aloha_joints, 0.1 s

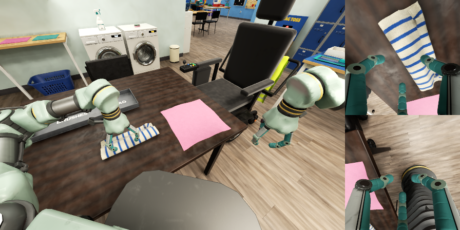R joints 88 53 -78 113 -130 124 17, 449 -271 131, 0 0 -100, -100 1 0, 46, tips 0 -31 146, 27 15 147, -27 15 147. L joints 68 62 -64 129 -139 127 63, 376 292 76, 0 0 -100, 72 69 0, 87, tips 0 52 147, 44 -26 147, -44 -26 147. Torso joints 240. Base. Camera 105 17 535, 70 14 -70, 20 -98 0
[1.190, 1.074, -1.111, 2.253, -2.431, 2.218, 1.104, 0.62, 0.000, 0.052, 0.147, 0.044, -0.026, 0.147, -0.044, -0.026, 0.147, 1.540, 0.931, -1.365, 1.969, -2.273, 2.168, 0.292, 0.32, 0.000, -0.031, 0.146, 0.027, 0.015, 0.147, -0.027, 0.015, 0.147, 0.240, 0.000, 0.000, 0.000]

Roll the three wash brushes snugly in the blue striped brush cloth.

[1.189, 1.074, -1.111, 2.254, -2.431, 2.217, 1.105, 0.62, 0.000, 0.052, 0.147, 0.045, -0.026, 0.147, -0.045, -0.026, 0.147, 1.541, 0.930, -1.366, 1.969, -2.273, 2.169, 0.292, 0.32, 0.000, -0.031, 0.146, 0.027, 0.015, 0.147, -0.026, 0.015, 0.147, 0.240, 0.000, 0.002, -0.016]
